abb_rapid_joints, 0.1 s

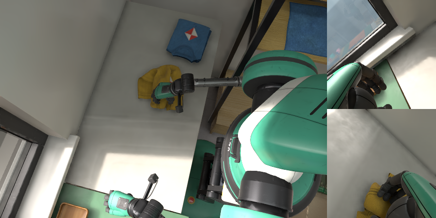R joints -21 26 -7 121 12 -63 16, 349 -229 55, -7 -1 -100, 99 7 -7, 36, tips 15 21 124, 21 72 125, 4 73 126, -12 73 122, -27 74 110. L joints -12 29 -9 130 9 -69 26, 405 215 161, 13 0 -99, -99 1 -13, 28, tips 15 -25 124, 21 -68 126, 4 -68 125, -12 -69 122, -27 -70 110. Torso joints 448. Base. Camera 247 195 1199, 8 -32 -94, -97 -24 0
T_ROB_R: MoveAbsJ [-20.7,25.6,-6.9,120.8,12.4,-63.3,15.8], vmax, fine, tool0;
T_ROB_R: g_MoveTo 36.4;
T_ROB_R: Set_thumb [15.2,21.2,124.3];
T_ROB_R: Set_index [20.7,72.4,125.0];
T_ROB_R: Set_middle [4.2,72.8,125.5];
T_ROB_R: Set_ring [-12.4,72.8,121.5];
T_ROB_R: Set_little [-27.3,74.2,109.5];
T_ROB_L: MoveAbsJ [-12.2,29.5,-8.8,130.1,9.1,-68.7,25.9], vmax, fine, tool0;
T_ROB_L: g_MoveTo 28.1;
T_ROB_L: Set_thumb [14.8,-25.3,124.3];
T_ROB_L: Set_index [20.5,-68.2,125.8];
T_ROB_L: Set_middle [4.1,-68.5,125.5];
T_ROB_L: Set_ring [-12.3,-68.7,121.6];
T_ROB_L: Set_little [-27.4,-70.5,109.6];
Set_torso [447.8];
Set_base [0.0,0.0,0.0];

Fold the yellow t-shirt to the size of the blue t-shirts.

T_ROB_R: MoveAbsJ [-21.4,25.3,-6.9,120.0,11.9,-60.8,15.8], vmax, fine, tool0;
T_ROB_R: g_MoveTo 36.2;
T_ROB_R: Set_thumb [15.1,21.3,124.3];
T_ROB_R: Set_index [20.7,72.2,124.9];
T_ROB_R: Set_ring [-13.0,72.5,122.1];
T_ROB_R: Set_little [-27.3,74.4,109.5];
T_ROB_L: g_MoveTo 27.9;
T_ROB_L: Set_thumb [15.4,-25.6,124.7];
T_ROB_L: Set_index [20.5,-68.4,125.8];
T_ROB_L: Set_middle [4.1,-68.7,125.9];
T_ROB_L: Set_ring [-12.3,-68.8,121.6];
T_ROB_L: Set_little [-27.4,-70.7,109.6];
Set_base [0.2,0.1,0.0];
